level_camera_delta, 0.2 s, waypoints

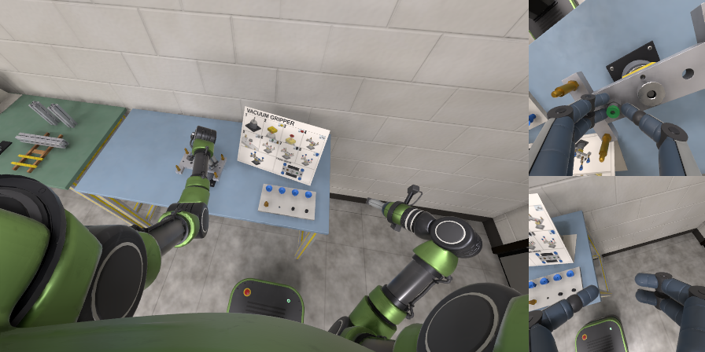R 397 637 276, 23 80 56, 93 -1 -37, 44, tips 0 -31 129, 12 30 131, -12 30 131. L -262 841 582, 7 100 -6, -72 9 68, 16, tips 0 15 143, 12 -18 146, -12 -18 146. Base. Camera 969, 0 85 52, 100 0 0

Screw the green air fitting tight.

R500500500500500500499t500500500i500500500m500500500 L500501500500501500499t500499500i500500500m500501500 B500500500
